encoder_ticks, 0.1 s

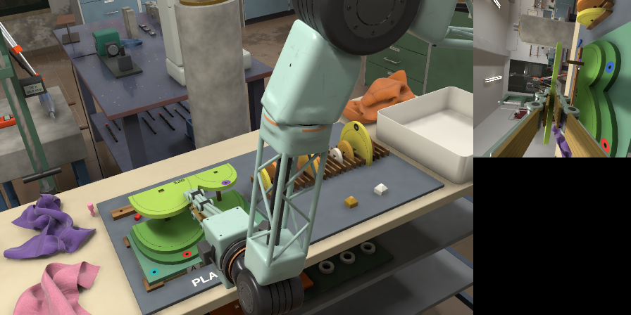R joints -54 71 99 78 -83 80, 783 484 133, 92 -38 -8, -7 3 -100, 9. Torso joints 240. Camera 116 1029 751, 59 -62 -52, -75 -65 -9
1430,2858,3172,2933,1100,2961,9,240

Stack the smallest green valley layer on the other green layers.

1431,2875,3163,2928,1099,2970,0,240
